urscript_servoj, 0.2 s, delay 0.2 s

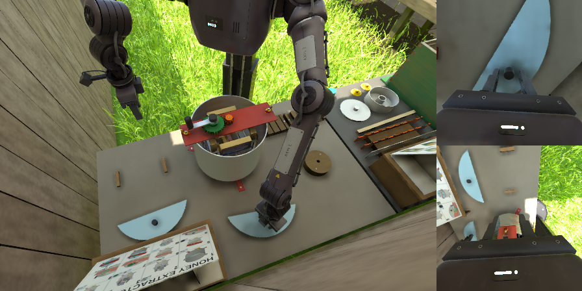R joints 126 33 -122 104 -72 26 -154, 485 -161 414, 0 0 -100, -77 -64 0, 41. L joints 68 25 -125 36 -45 20 88, 560 348 33, 0 0 -100, 47 88 0, 43. Torso joints 813. Base. Camera 818 258 945, -49 -21 -85, -37 93 -1
servoj([2.2065, 0.5729, -2.1351, 1.8067, -1.2632, 0.4616, -2.6814]) # right
rq_move(159) # right
servoj([1.1854, 0.4296, -2.1853, 0.6237, -0.7852, 0.3441, 1.5375]) # left
rq_move(156) # left
set_torso([0.813])
set_base([0.000, 0.000, 0.0000])

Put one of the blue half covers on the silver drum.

servoj([1.1621, 0.4067, -2.1892, 0.5786, -0.7736, 0.3595, 1.5342]) # left
set_base([0.000, 0.000, 0.0003])
